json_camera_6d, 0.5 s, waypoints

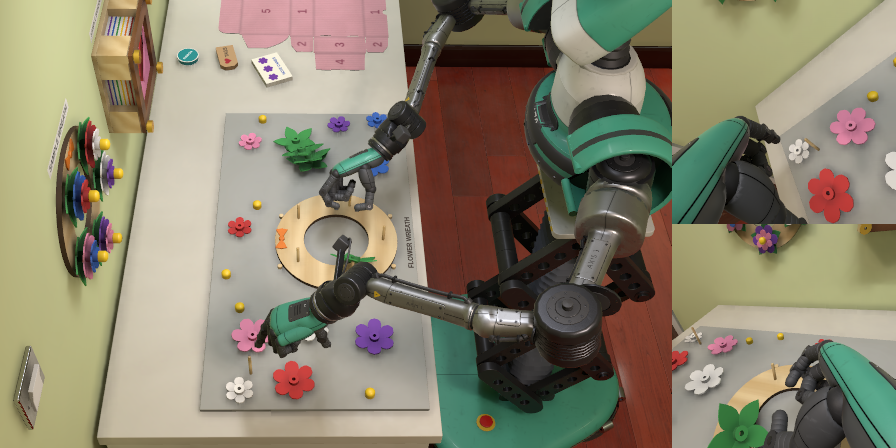R 21 -23 1812, -9 99 13, -99 -9 -5, 15, tips 17 25 106, 17 68 107, 7 43 74, -9 40 66, -21 39 60. L -77 207 1575, -2 64 77, 100 0 3, 72, tips 15 12 123, 15 -105 124, 6 -44 75, -10 -40 66, -21 -39 60. Base. Camera 1491, 2 -64 -77
{"right": {"position": [0.021, -0.023, 1.812], "rotation": [0.042, 0.136, -0.990, -0.995, -0.086, -0.054], "gripper": 0.015, "thumb": [0.017, 0.025, 0.106], "index": [0.017, 0.068, 0.107], "middle": [0.007, 0.043, 0.074], "ring": [-0.009, 0.040, 0.066], "little": [-0.021, 0.039, 0.060]}, "left": {"position": [-0.077, 0.207, 1.575], "rotation": [-0.022, -0.766, 0.642, 1.000, -0.003, 0.031], "gripper": 0.072, "thumb": [0.015, 0.012, 0.123], "index": [0.015, -0.105, 0.124], "middle": [0.006, -0.044, 0.075], "ring": [-0.010, -0.040, 0.066], "little": [-0.021, -0.039, 0.060]}, "base": [0.000, 0.000, 0.000]}

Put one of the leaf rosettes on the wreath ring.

{"right": {"position": [0.035, 0.045, 1.823], "rotation": [0.045, -0.011, -0.999, -0.993, -0.107, -0.043], "gripper": 0.015, "thumb": [0.017, 0.026, 0.107], "index": [0.017, 0.068, 0.108], "middle": [0.007, 0.043, 0.074], "ring": [-0.009, 0.040, 0.066], "little": [-0.021, 0.039, 0.060]}, "left": {"position": [-0.077, 0.208, 1.575], "rotation": [-0.022, -0.766, 0.643, 0.999, -0.003, 0.032], "gripper": 0.072, "thumb": [0.015, 0.012, 0.123], "index": [0.015, -0.106, 0.124], "middle": [0.006, -0.043, 0.075], "ring": [-0.010, -0.040, 0.066], "little": [-0.021, -0.038, 0.060]}, "base": [0.000, 0.000, 0.000]}
